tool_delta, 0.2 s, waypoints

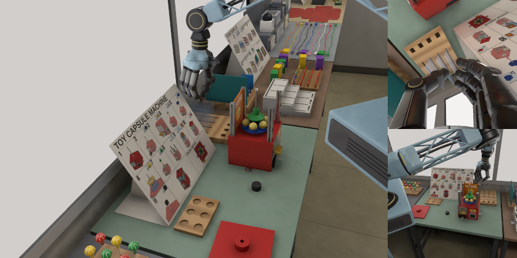R -21 587 1229, -8 99 -7, -80 -11 -59, 13, tips 0 -20 176, 30 17 178, 0 16 178, -30 17 178. Camera 785, -3 52 85, 100 7 0

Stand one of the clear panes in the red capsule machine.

R490503515500503462501t500500499i500500500m500500500r500500500
